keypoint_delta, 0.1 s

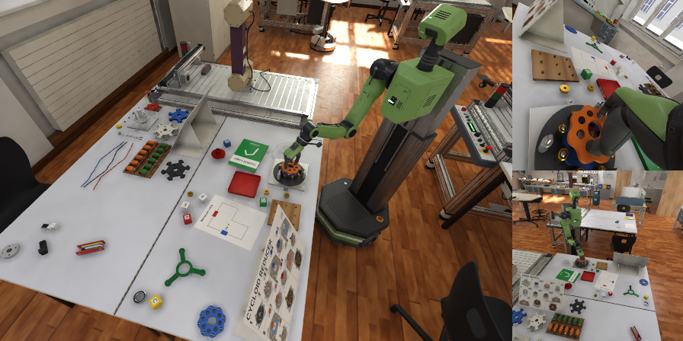R 221 985 938, 0 100 -1, -86 0 -51, 28, tips 15 17 124, 15 76 126, 6 45 63, -10 43 56. Base. Camera 1789, 2 74 67, 100 -3 0

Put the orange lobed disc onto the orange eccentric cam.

R499504501490500493516500509t501515498i502485498m500500500r500500500 B500500500
